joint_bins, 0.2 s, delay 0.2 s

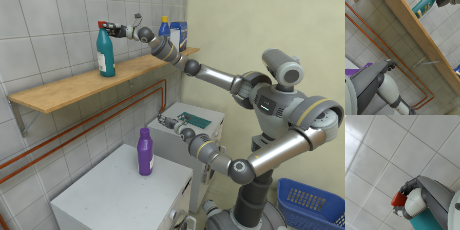R joints 104 43 -60 50 26 -37 131, 751 -460 840, 95 27 17, 28 -96 -1, 27, tips 13 17 104, 20 57 106, 5 57 105, -8 36 47, -18 35 43. L joints 59 0 -82 81 -124 0 -87, 443 -329 388, -42 -91 3, -91 42 1, 81, tips 13 31 89, 18 -110 89, 3 -111 91, -10 -111 88, -26 -105 71. Torso joints 420. Camera 788 597 910, -31 -83 -47, -94 34 3

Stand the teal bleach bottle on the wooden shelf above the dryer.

129 128 129 129 129 127 127 40 128 128 128 128 128 128 128 128 128 128 128 128 128 128 128 126 128 130 130 127 130 127 253 128 128 128 128 128 128 128 128 128 128 128 128 128 128 128 128
